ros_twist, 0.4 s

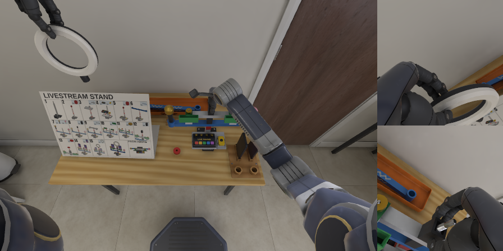R 597 -103 237, 2 2 -100, 100 -4 2, 26, tips 15 26 125, 24 66 126, 6 67 126, -10 42 56, -22 42 51. L 577 363 578, 0 0 -100, -100 -1 0, 16, tips 16 -30 125, 25 -61 126, 7 -61 126, -10 -43 56, -22 -42 51. Base. Head 0 55. Camera 107 1 803, 57 0 -82, 0 -100 0

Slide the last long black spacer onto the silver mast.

right_twist: {linear: {x: -0.035, y: 0.004, z: 0.162}, angular: {x: 0.00, y: 0.00, z: 0.01}}
right_gripper: {position: 0.056}
right_thumb: {thumb_x: 0.000, thumb_y: -0.032, thumb_z: 0.000}
right_index: {index_x: 0.000, index_y: 0.036, index_z: -0.002}
right_middle: {middle_x: 0.000, middle_y: 0.033, middle_z: 0.000}
right_ring: {ring_x: 0.000, ring_y: -0.004, ring_z: 0.015}
right_little: {little_x: 0.000, little_y: -0.004, little_z: 0.011}
left_twist: {linear: {x: 0.000, y: 0.000, z: 0.000}, angular: {x: 0.00, y: 0.00, z: 0.00}}
left_gripper: {position: 0.001}
left_thumb: {thumb_x: 0.000, thumb_y: 0.000, thumb_z: 0.000}
left_index: {index_x: 0.000, index_y: 0.000, index_z: 0.000}
left_middle: {middle_x: 0.000, middle_y: 0.000, middle_z: 0.000}
left_ring: {ring_x: 0.000, ring_y: 0.000, ring_z: 0.000}
left_little: {little_x: 0.000, little_y: 0.000, little_z: 0.000}
cmd_vel: {linear: {x: 0.000, y: 0.000}, angular: {z: 0.000}}
head: {pan: 0.00, tilt: 0.00}
